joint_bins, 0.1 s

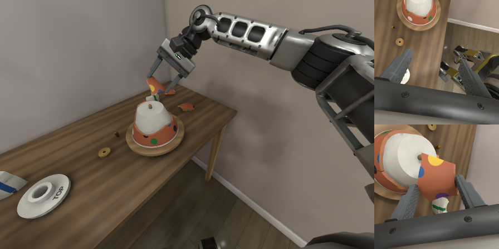R joints 97 23 -87 68 -56 68 -122, 547 6 231, 2 67 -74, 29 71 64, 63. L joints 104 66 -33 122 -49 109 22, 256 220 406, 31 -44 -85, -82 -57 0, 79. Torso joints 415. Base. Head -10 44. Camera 121 -14 432, 71 -13 -69, -17 -98 0

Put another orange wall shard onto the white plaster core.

128 128 128 128 128 128 128 138 128 128 128 128 128 128 128 184 128 122 128 119 128 128
